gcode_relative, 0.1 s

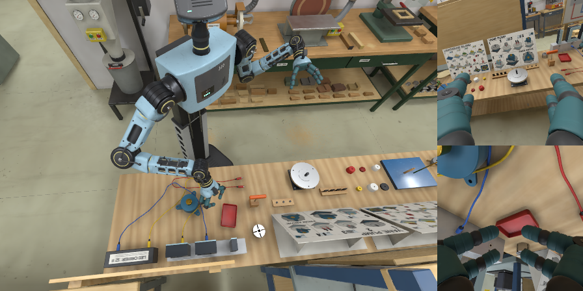R 410 -284 97, 45 -6 -89, -6 99 -10, 26, tips 19 -21 109, 19 21 109, -19 21 109, -19 -21 109. L 362 399 361, 75 -59 -31, -66 -72 -22, 112, tips 19 66 131, 19 -66 131, -19 -66 131, -19 66 131. Base. Camera 589 -459 1051, -35 37 -86, 71 70 1

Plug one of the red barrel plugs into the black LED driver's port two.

T1 G91 G1 X1.0 Y25.7 Z-1.6 A-0.5 B1.4 C5.9 S25.5
